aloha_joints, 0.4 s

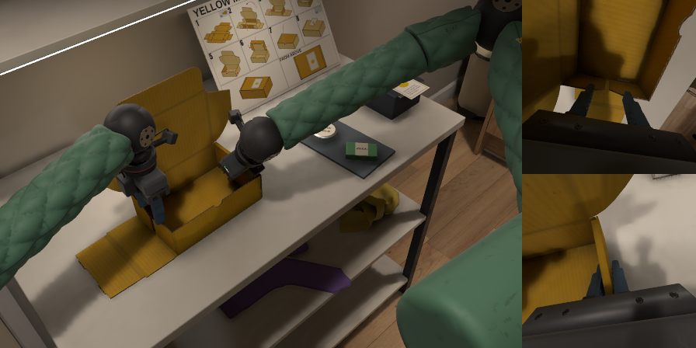R joints 119 34 -121 118 68 -61 82, 769 -74 27, 56 3 -83, 14 -99 6, 13. L joints 99 44 -87 110 99 -96 -15, 715 151 83, 0 0 -100, -99 -13 0, 52. Torso joints 441. Camera 2 328 841, 61 -38 -69, -55 -83 -3
[1.726, 0.767, -1.521, 1.925, 1.721, -1.679, -0.269, 0.47, 2.083, 0.597, -2.110, 2.065, 1.190, -1.069, 1.435, 0.12, 0.441]

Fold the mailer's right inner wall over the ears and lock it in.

[1.772, 0.823, -1.522, 1.931, 1.761, -1.704, -0.171, 0.33, 2.069, 0.592, -2.123, 2.066, 1.149, -1.065, 1.460, 0.07, 0.438]
